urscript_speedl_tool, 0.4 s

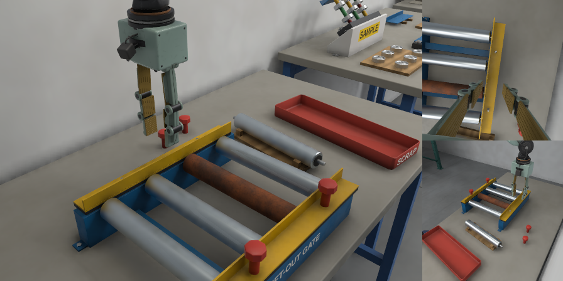R -116 437 788, 0 100 1, -73 -1 69, 62. Base. Camera 611, 0 51 86, 100 1 0

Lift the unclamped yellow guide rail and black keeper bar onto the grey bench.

speedl(in_tool([0.007, -0.004, 0.138, 0.00, -0.02, -0.01]), a=5)
rq_move(166)
set_base([0.000, 0.000, 0.000])
